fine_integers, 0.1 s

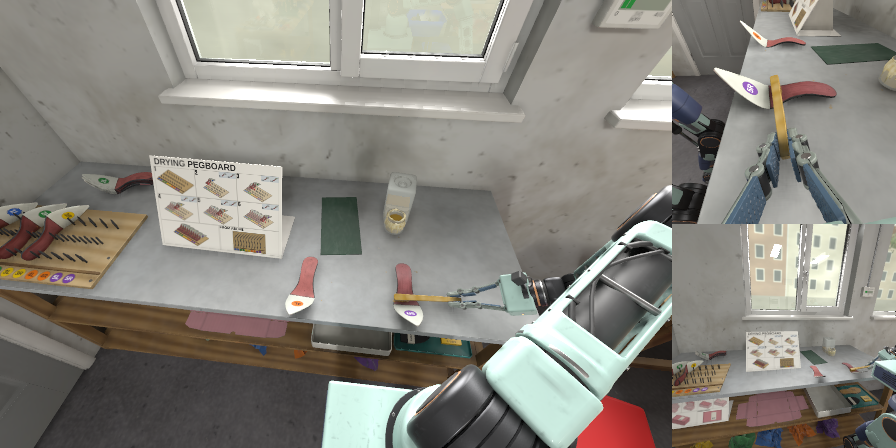R 385 -161 32, 9 83 -55, 97 6 24, 13. Base. Head 6 49. Camera -2 143 763, 66 7 -75, 10 -99 0
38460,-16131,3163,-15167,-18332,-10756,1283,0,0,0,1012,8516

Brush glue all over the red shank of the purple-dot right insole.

38437,-14255,2977,-15200,-18332,-10763,922,-1,-14,0,982,8502
